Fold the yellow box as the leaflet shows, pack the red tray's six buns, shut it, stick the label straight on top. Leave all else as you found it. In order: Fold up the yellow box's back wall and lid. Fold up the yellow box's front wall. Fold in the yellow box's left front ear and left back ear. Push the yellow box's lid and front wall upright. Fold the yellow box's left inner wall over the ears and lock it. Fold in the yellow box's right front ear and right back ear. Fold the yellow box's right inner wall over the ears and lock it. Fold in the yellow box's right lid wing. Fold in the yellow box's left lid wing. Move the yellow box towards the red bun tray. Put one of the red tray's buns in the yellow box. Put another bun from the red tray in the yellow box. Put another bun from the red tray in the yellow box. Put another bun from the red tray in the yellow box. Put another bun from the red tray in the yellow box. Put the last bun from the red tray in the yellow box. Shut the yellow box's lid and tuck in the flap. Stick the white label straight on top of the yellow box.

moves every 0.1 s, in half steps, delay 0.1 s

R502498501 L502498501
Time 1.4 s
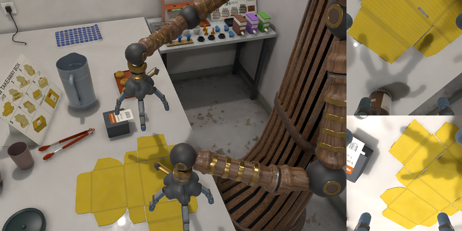C544 R465715483500600500512500401196t500390679i609500679m500609679r391500679e521650572 L506743384500600500488500599196t500610679i610500679m500390679r390500679e610677368

B496499501
B487496505
B474493509
B461489513
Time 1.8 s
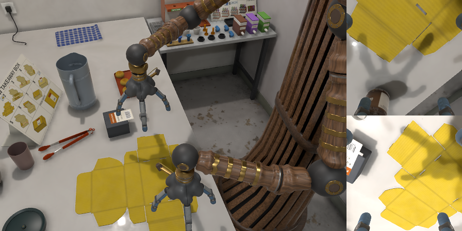C544 R468716483501600500513500401196t500390679i609500679m500609679r391500679e522650572 L510743384501600500487500599196t500610679i610500679m500390679r390500679e612677369

B451486516
B445484519
B442483520
B442483520
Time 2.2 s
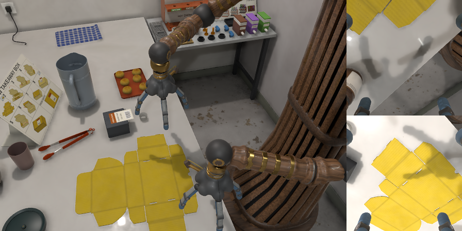C544 R490715485500600500518500402196t500390679i609500679m500609679r391500679e538651576 L538742388500600500482500598196t500610679i610500679m500390679r390500679e638677377

B446484519
B453486517
B461489514
B471492510
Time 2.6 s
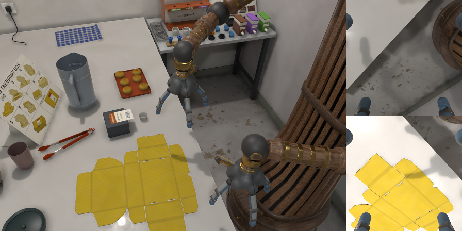C544 R512715487500600500523500403196t500390679i609500679m500609679r391500679e555650580 L564742394500600500477500597196t500610679i610500679m500390679r390500679e665677388

B484496505
hold
hold
hold
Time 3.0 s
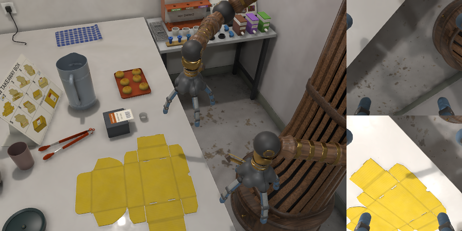C544 R517715488500600500524500403196t500390679i609500679m500609679r391500679e560650582 L571742395500600500476500597196t500610679i610500679m500390679r390500679e675677392

hold
hold
hold
hold
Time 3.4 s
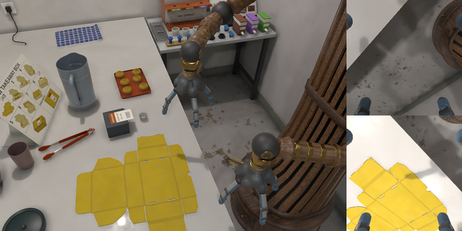C544 R517715487500600500524500403196t500390679i609500679m500609679r391500679e560650582 L571743395500600500475500597196t500610679i610500679m500390679r390500679e675677392

hold
hold
hold
hold
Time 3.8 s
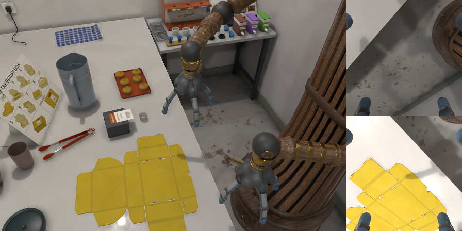C544 R517716488500600500524500403196t500390679i609500679m500609679r391500679e561650582 L571743395500600500476500597196t500610679i610500679m500390679r390500679e675677392

R502492505499502502500
R499482511499504502500e492486512
R497472516497508501500e483472523
R495464524496510503500e482464534
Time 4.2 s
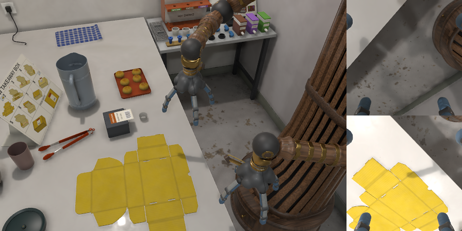C544 R516713489499600500522500402196t500390679i609500679m500609679r391500679e560649584 L571743395500600500475500597196t500610679i610500679m500390679r390500679e675677392

R500458533496512503500e482460542
R504454539497516501500e482452547
R507452545498518499500e482446551
R513452548500518500500e483440554
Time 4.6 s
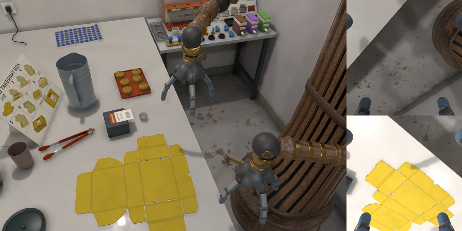C544 R516704496497600498511498401196t500390679i609500679m500609679r391500679e556641593 L571743395500600500475500597196t500610679i610500679m500390679r390500679e675677392

R518458551501516498500e488440554
R523462550502516496500e491442551
R526468548502516496500e496446547
R528474544503514495500e498452541
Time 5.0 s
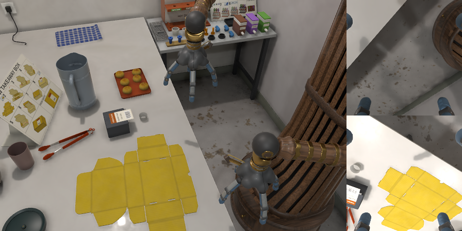C544 R520695507497600498498498400196t500390679i609500679m500609679r391500679e554628606 L571743395500600500475500597196t500610679i610500679m500390679r390500679e675677392

R524478538503512495500e499460530
R518486526502508496500e499472522
R511492514501504498500e498482510
R506496507
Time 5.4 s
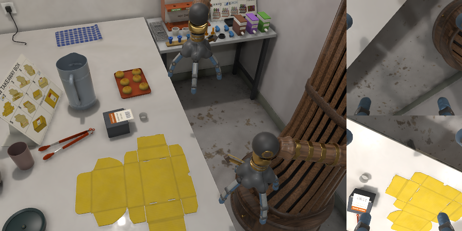C544 R524691514499600500490499401196t500390679i609500679m500609679r391500679e555619614 L571743395500600500475500597196t500610679i610500679m500390679r390500679e675677392

R504498502501500498500
hold
hold
hold
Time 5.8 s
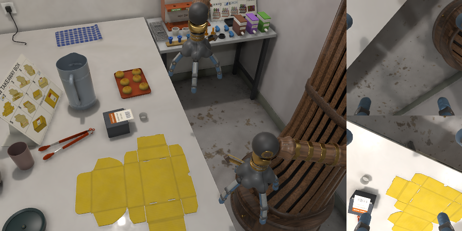C544 R524691515500600500490500401196t500390679i609500679m500609679r391500679e555618615 L571743395500600500475500597196t500610679i610500679m500390679r390500679e675677392

hold
R504496500
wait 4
L504500502
L505500504
L505502504
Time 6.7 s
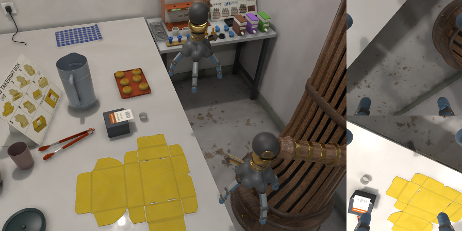C544 R525691515500600500490500401196t500390679i609500679m500609679r391500679e554618615 L571743395500600500475500597196t500610679i610500679m500390679r390500679e675677392

L506504507501502498500
L506504510e497506512
L507504512503502499500e499506515
L508506515e502506514
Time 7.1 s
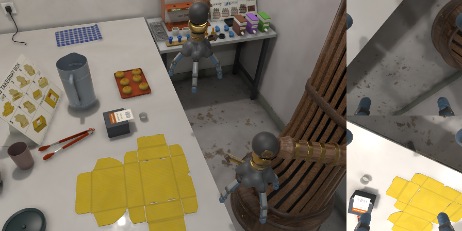C544 R525691515500600500490500401196t500390679i609500679m500609679r391500679e554618615 L572744396501600500476500597196t500610679i610500679m500390679r390500679e675678393

L509508518503502499500e501506516
L510508520e500508518
L510508520503504499500e500508520
L511510523503504499500e499508522
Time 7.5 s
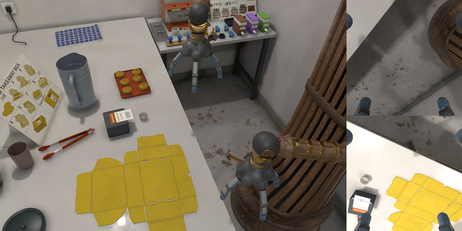C544 R525691515500600500490500401196t500390679i609500679m500609679r391500679e554618615 L573745400501600502478498597196t500610679i610500679m500390679r390500679e677679396

L510510527503504499500e498508523
L509510528504504497500e497508525
L510508531504504497500e498510528
L509508533503504499500e500510529
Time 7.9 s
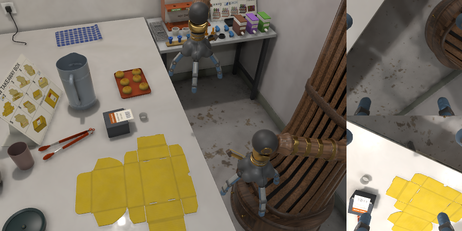C544 R525691515500600500490500401196t500390679i609500679m500609679r391500679e554618615 L575748406503600505481496598196t500610679i610500679m500390679r390500679e677681401

L506508534504506500500e499510530
L504506537504506500500e495510533
L504506539504506500500e495510535
L501504540504506500500e494510537
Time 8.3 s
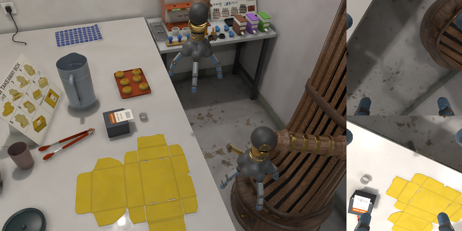C544 R525691515500600500490500401196t500390679i609500679m500609679r391500679e554618615 L576750414503600507485493599196t500610679i610500679m500390679r390500679e678682407

L498502541504506500500e491510538
L496500542504506500500e488510539
L493498543505508503500e487510541
L489496541505508503500e487508541
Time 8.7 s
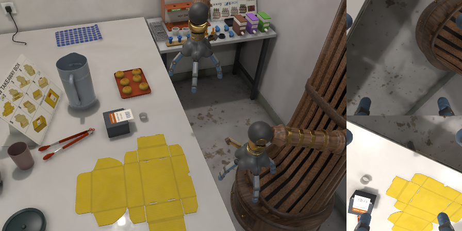C544 R525691515500600500490500401196t500390679i609500679m500609679r391500679e554618615 L575750423504599511490490599196t500610679i610500679m500390679r390500679e677684414

L484494543505508504500e484508539
L482490542503508504500e481508540
L480486542503508504500e478506538
L476484542505508504500e476504537
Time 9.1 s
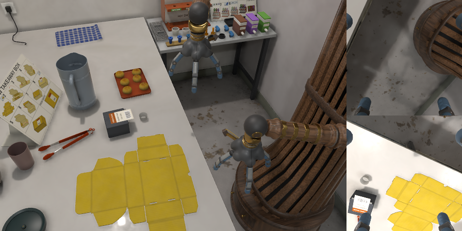C544 R525691515500600500490500401196t500390679i609500679m500609679r391500679e554618615 L571749433502599513496487599196t500610679i610500679m500390679r390500679e674686422

L472482540504510506500e473504538
L469480538504510506500e472504536
L467478533503512508500e469504534
L466476530503514508500e468502531
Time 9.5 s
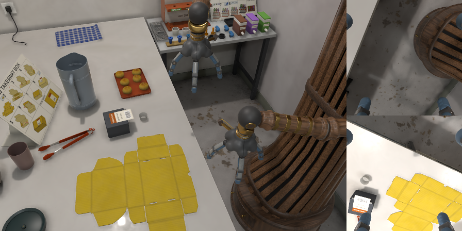C544 R525691515500600500490500401196t500390679i609500679m500609679r391500679e554618615 L564745442499599516504484599196t500610679i610500679m500390679r390500679e669687429

L465474528501516507500e463500527
L466474526501520507500e461498526
L463472522501520507500
L461470517501520507500
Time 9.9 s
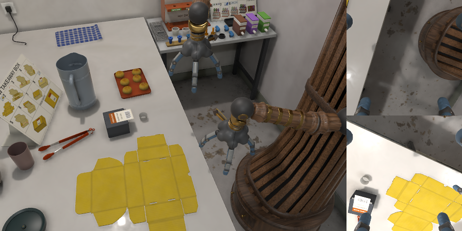C544 R525691515500600500490500401196t500390679i609500679m500609679r391500679e554618615 L556740449495598518518483597196t500610679i610500679m500390679r390500679e662687435

L460468514500522509500
L459466507498522508500
L459464503497522507500e454494509
L456462499496522509500e453492502
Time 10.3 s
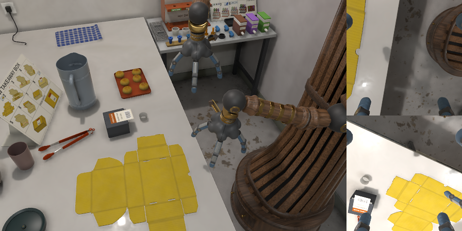C544 R525691515500600500490500401196t500390679i609500679m500609679r391500679e554618615 L546733452493598518535485593196t500610679i610500679m500390679r390500679e654686439

L450458489493524510500e448492498
L453458487493524510500e449490496
L456460486493524510500e452490493
L457458484493528510500e450488489
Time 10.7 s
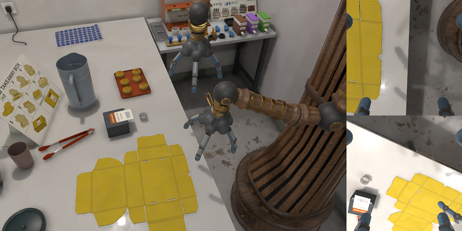C544 R525691515500600500490500401196t500390679i609500679m500609679r391500679e554618615 L536725451490598515552492585196t500610679i610500679m500390679r390500679e644684438

L456456486493536510500e447486486
L455454492496546509500e445482481
L457456497498554510500e445480476
L462458500499556511500e448480473
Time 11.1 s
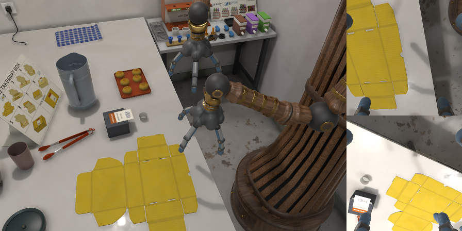C544 R525691515500600500490500401196t500390679i609500679m500609679r391500679e554618615 L525716448487598514574501567196t500610679i610500679m500390679r390500679e633682435

L467462500500556509500e451480472
L470462499500558509500e452478471
L473462496499558511500e455478468
L474462490499556511500e459476461
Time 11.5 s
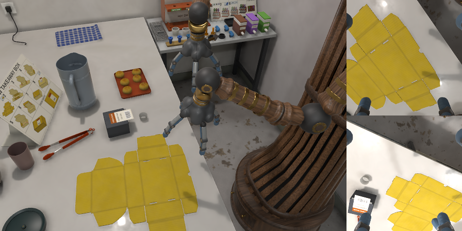C544 R525691515500600500490500401196t500390679i609500679m500609679r391500679e555618615 L517707448487597519596507529196t500610679i610500679m500390679r390500679e623677429

L476464489499548511500e461476455
L479468492499532511500e470478455
L485476499500516509500e481482456
L490480502501504507500e487484456
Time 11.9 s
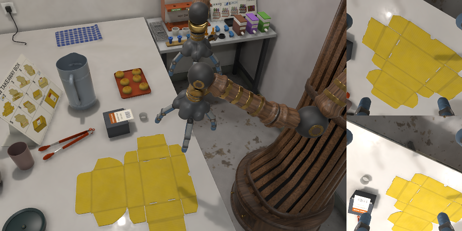C544 R525691515500600500490500401196t500390679i609500679m500609679r391500679e555618615 L511700447486597522599515493196t500610679i610500679m500390679r390500679e616673420

L496486505502500505500e492486456
L500492504503498504500e496488456
L502494501503498504500e496486456
L503490499502502505500e496484452
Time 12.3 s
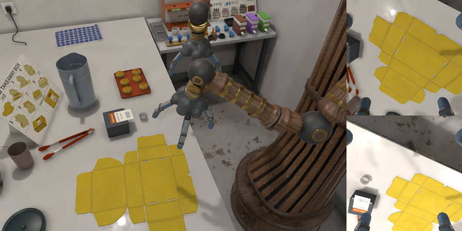C544 R525691515500600500490500401196t500390679i609500679m500609679r391500679e555618615 L509697448483596522598520492196t500610679i610500679m500390679r390500679e615670411

L501478498501510507500e490476447
L500466496498518510500e483468441
L499456493495522511500e479460437
L502456490493524510500e478458439
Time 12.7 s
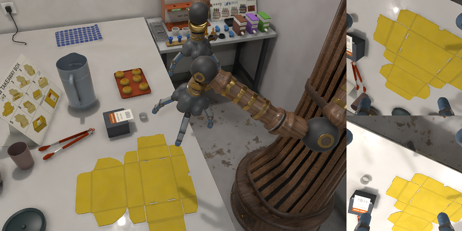C544 R525691515500600500490500401196t500390679i609500679m500609679r391500679e555618615 L508693448479595523596525485196t500610679i610500679m500390679r390500679e614666399

L506460487491526509500e481458442
L512466488489526508500e484456444
L518472486490524506500e487456443
L521480483489524504500e490458447
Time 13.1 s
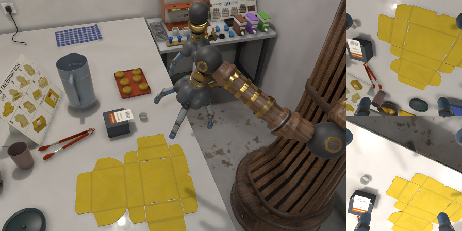C544 R525691515500600500490500401196t500390679i609500679m500609679r391500679e555618615 L509684445476595520589530465196t500610679i610500679m500390679r390500679e611657386

L525486481490522502500e493458450
L527492480491520500500e496456452
L530496479490520498500e498458453
L533500478491520496500e499460455
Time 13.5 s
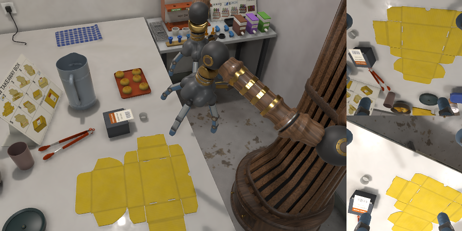C544 R525691515500600500490500401196t500390679i609500679m500609679r391500679e555618615 L514681441477596516581528448196t500610679i610500679m500390679r390500679e611648374

L536502475491518496500e503460457
L537504473491516496500e505462461
L537508473492516494500e506462463
L539510474492516494500e505464465
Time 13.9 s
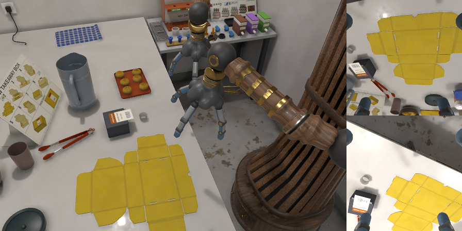C544 R525691515500600500490500401196t500390679i609500679m500609679r391500679e555618615 L522682436481598511573522435196t500610679i610500679m500390679r390500679e613640364

L539510474492514494500e506466468
L539510474493512492500e507468470
L537510473494510493500e508468473
L537510473495510491500e507470475
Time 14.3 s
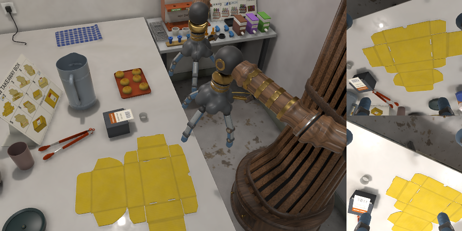C544 R525691515500600500490500401196t500390679i609500679m500609679r391500679e555618615 L530685430486599507566514426196t500610679i610500679m500390679r390500679e616632356

L536510475495510491500e506474478
L535510477494508493500e507476481
L534510479494506493500e506476483
L532508480496506494500e505478485
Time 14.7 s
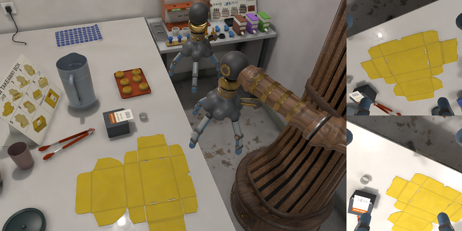C544 R525691515500600500490500401196t500390679i609500679m500609679r391500679e555618615 L538688425492600504561508421196t500610679i610500679m500390679r390500679e619627350

L528508482496506494500e504482486
L526506483496504494500e503482488
L524506487498504495500e504484491
L521504488498504495500e503488493
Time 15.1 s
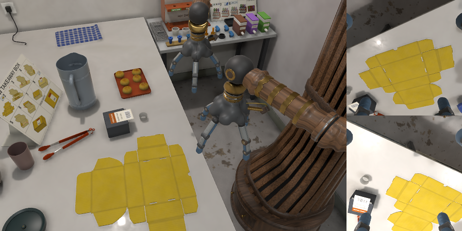C544 R525691515500600500490500401196t500390679i609500679m500609679r391500679e555618615 L544690420497600501558503419196t500610679i610500679m500390679r390500679e621622347

L516502490e501490494
L512502493499502497500
L511502496
L508500497
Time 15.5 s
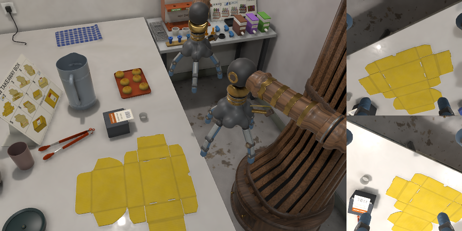C544 R525691515500600500490500401196t500390679i609500679m500609679r391500679e555618615 L548691418499600500556501417196t500610679i610500679m500390679r390500679e623620345

hold
hold
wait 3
L504498502
hold
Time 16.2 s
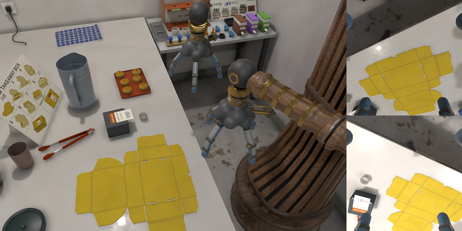C544 R525691515500600500490500401196t500390679i609500679m500609679r391500679e555618615 L548691418500600500556500417196t500610679i610500679m500390679r390500679e623620345

hold
hold
R502502501 L504500502
R502508501e499510497 L502506501e493504501
R504518502e499520497 L502518501e493516501
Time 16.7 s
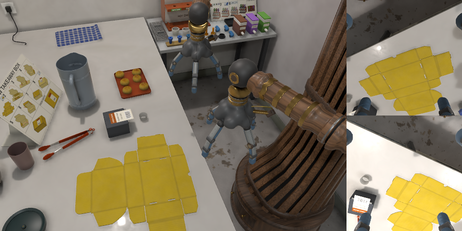C544 R525691515500600500490500401196t500390679i609500679m500609679r391500679e555618615 L549691418500600500556500417196t500610679i610500679m500390679r390500679e623620345

R502528501e497530496 L502528501e495530502
R502536501e497538496 L503536499e495538502
R503544499e497546496 L503544499e496544503
R503552499e500550496 L502552501e496550505
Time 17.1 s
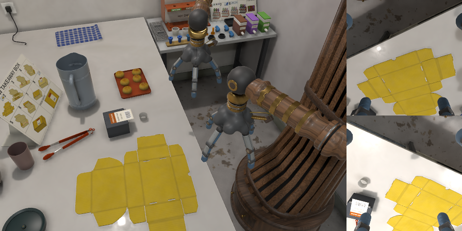C544 R525699515500600500490500401196t500390679i609500679m500609679r391500679e555624615 L549699418500600500556500417196t500610679i610500679m500390679r390500679e623626344

R502548501e500548496 L502550501e496548505
R502544501e499544497 L502544501e496546505
R502542501e499542497 L503540499e496542503
R504538502e497540496 L504538500e495540502
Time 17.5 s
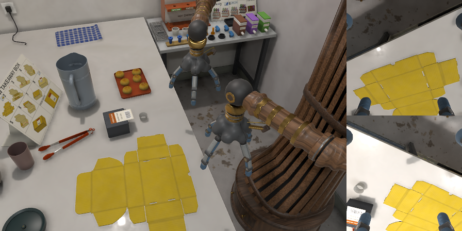C544 R525710515500600500490500401196t500390679i609500679m500609679r391500679e555635615 L549710418500600500556500417196t500610679i610500679m500390679r390500679e623636345

R502536501e497540496 L504538502e495542502
R502538501e497542496 L502540501e494542504
R503542499e497544496 L502542501e494542504
R502542501e497544496 L502542501e494544504
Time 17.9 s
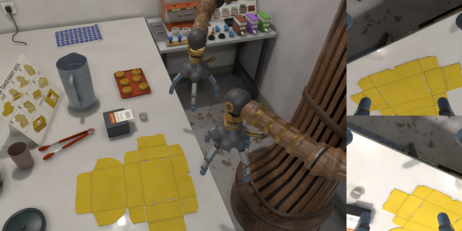C544 R525719515500600500490500401196t500390679i609500679m500609679r391500679e555644615 L549719418500600500556500417196t500610679i610500679m500390679r390500679e623646345

R502544501e499546497 L502544501e496546505
R502542501e499544497 L503542499e496544503
R502538501e497542496 L503538499e495542502
R502540501e497544496 L502540501e495544502
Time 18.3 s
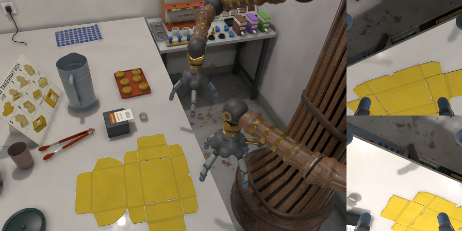C544 R525729515500600500490500401196t500390679i609500679m500609679r391500679e555654615 L549729418500600500556500417196t500610679i610500679m500390679r390500679e623655345

R503542499e497544496 L502542501e494544504
R503544499e497544496 L502544501e496544505
R502540501e499542497 L502540501e496542503
R502536501e499540497 L503536499e495540502
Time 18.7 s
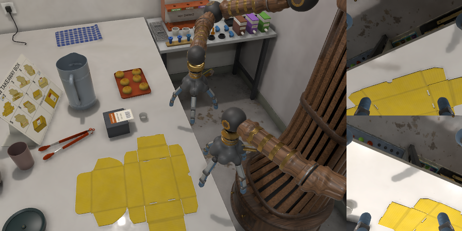C544 R525738515500600500490500401196t500390679i609500679m500609679r391500679e555664615 L549738418500600500556500417196t500610679i610500679m500390679r390500679e623665345

R502530501e496536498 L503530499e495538502
R502520501e495528497 L502520501e493530501
R502510501 L502508501e495514502
hold
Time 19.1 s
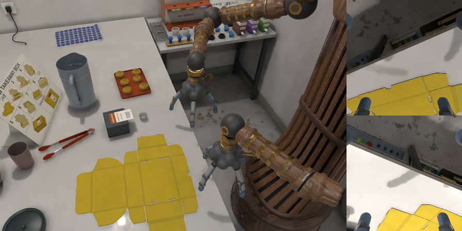C544 R525744515500600500490500401196t500390679i609500679m500609679r391500679e555671615 L549744418500600500556500417196t500610679i610500679m500390679r390500679e623673344

hold
hold
hold
Lt500498501i499500501m500501501r501500501
Lt500475509i487499506m500513506r513499506
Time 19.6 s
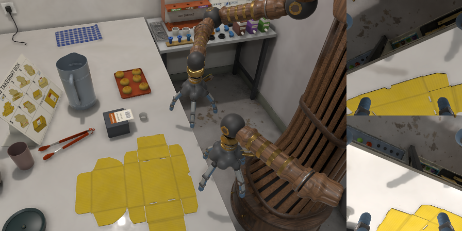C544 R525744515500600500490500401196t500390679i609500679m500609679r391500679e555672615 L549744418500600500556500417196t500610679i610500679m500390679r390500679e623673344

Lt500436512i470497510m500530510r530498510
Lt500402500i445496512m499555512r555497512
Lt500386472i434496506m499566506r566497506
Lt500419468i453497502m499547502r547498502
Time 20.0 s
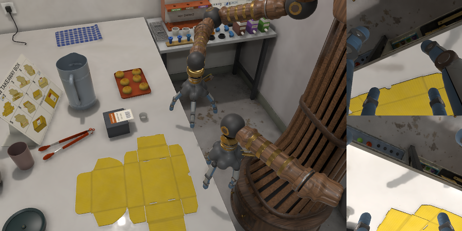C544 R525744515500600500490500401196t500390679i609500679m500609679r391500679e555672615 L549744418500600500556500417087t500532689i574497690m500426690r426498690e623673344

Lt500459476
Lt500490492m500508499r508500499
Lt500504503i493501495m500507495r507501495
Lt500512509i490503480m501510480r510502480
